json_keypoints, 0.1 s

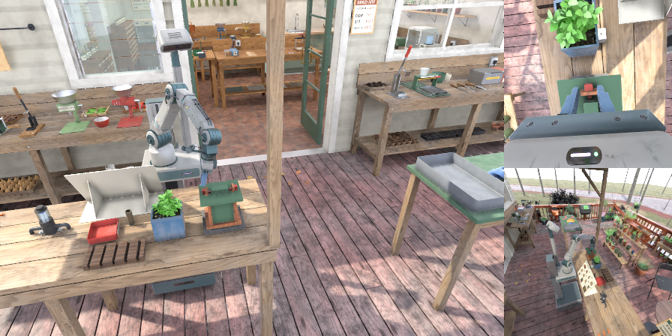R 555 219 255, 0 -27 -96, -100 1 -1, 34. Base. Camera 1790 224 1034, -85 16 -51, 20 98 -3
{"arm": {"points": [554.5, 251.6, 370.6, 581.7, 218.7, 255.3, 527.8, 219.4, 255.0]}, "base": [0.0, 0.0, 0.000]}

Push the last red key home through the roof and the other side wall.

{"arm": {"points": [554.9, 252.0, 406.5, 593.3, 218.7, 291.1, 516.4, 219.8, 290.9]}}
